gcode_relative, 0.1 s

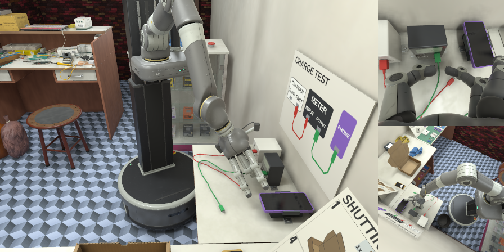R 761 103 64, 43 46 -77, 81 -58 10, 17, tips 0 -21 158, 30 119 161, 0 19 160, -30 117 163. Base. Camera 1256 -398 644, -77 37 -52, 44 90 0

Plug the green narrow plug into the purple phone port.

G91 G1 X0.1 Y-9.0 Z2.7 A0.0 B-0.1 C-3.2 S17.6
